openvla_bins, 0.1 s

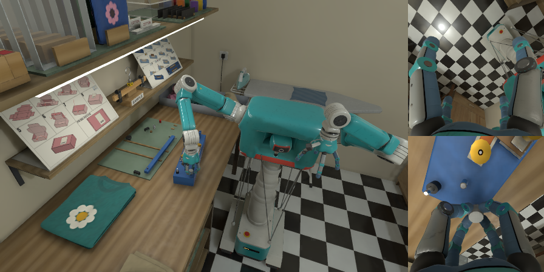R -67 180 1224, -3 81 58, 91 26 -32, 16, tips 0 -15 122, 15 0 122, 0 15 121, -15 0 122. L 441 105 929, -4 82 58, -95 -21 23, 126, tips 0 73 123, 73 0 123, 0 -73 123, -73 0 123. Base. Camera 1773, 4 -81 -58

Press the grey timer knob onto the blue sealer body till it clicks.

128 128 128 128 128 128 2 128 128 128 128 128 128 128 128 128 128 128 128 128 128 128 128 128 128 255 128 128 128 128 128 128 128 128 128 128 128 128 128 128 128
